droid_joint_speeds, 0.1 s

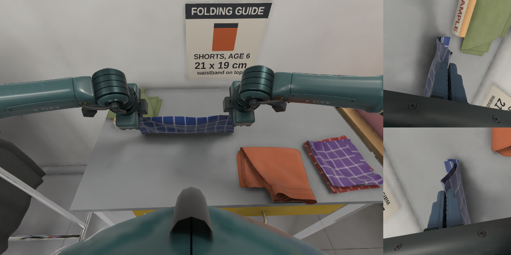R joints 85 38 -96 109 -126 74 -15, 522 -130 915, 49 1 -87, -87 -3 -49, 2. L joints 82 44 -93 113 -127 76 -14, 510 161 915, 49 2 -87, 87 3 49, 2. Torso joints 388. Base. Head 0 48. Camera 108 0 1314, 67 0 -74, 0 -100 0

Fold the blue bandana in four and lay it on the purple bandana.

[-0.16, 0.06, -0.12, 0.32, -0.44, 0.04, 0.37, 0.97, -0.17, 0.13, -0.12, 0.33, -0.43, 0.00, 0.30, 0.97, 0.000, 0.000, 0.000, 0.00, 0.00, 0.00]
